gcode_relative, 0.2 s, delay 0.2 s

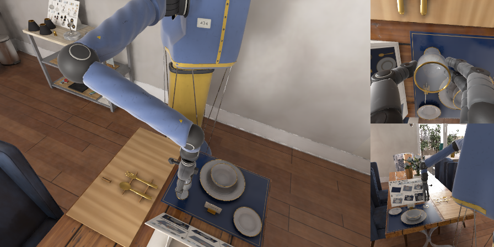R 696 -200 874, 0 1 -100, -83 56 0, 62, tips 0 -44 177, 15 40 178, -15 40 178. Camera 1159 -369 1758, -68 20 -70, 18 98 10

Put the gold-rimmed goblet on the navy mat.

G91 G1 X0.3 Y-0.3 Z-0.2 A0.0 B0.0 C0.0 S150.0
M100 (thumb) 0.0 -17.9 -3.4
M100 (index) 0.0 19.7 -1.8
M100 (middle) 0.0 19.8 -1.8
